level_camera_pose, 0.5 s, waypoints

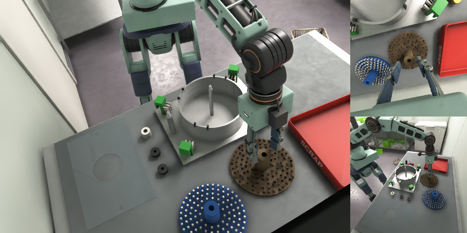R 131 619 341, 7 99 -13, 89 0 45, 52. Base. Camera 1578, -12 80 59, 99 14 0
R533655335507599487589500545052 B500500500

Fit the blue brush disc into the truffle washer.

R518648321508597478594500535052
